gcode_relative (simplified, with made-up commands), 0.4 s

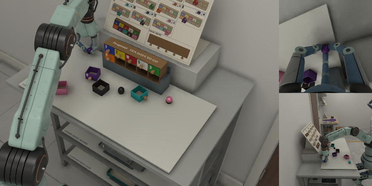R 556 309 833, 1 0 -100, 72 -69 1, 21, tips 0 -19 146, 16 9 146, -16 9 147. Base. Camera -250 -589 1732, 57 43 -70, 63 -78 3

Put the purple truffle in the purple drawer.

G91 G1 X-6.0 Y-0.7 Z22.6 A0.0 B0.0 C0.0 S5.9
M100 (thumb) 0.0 -1.6 0.8
M100 (index) 2.5 1.3 1.6
M100 (middle) -2.6 0.9 0.8
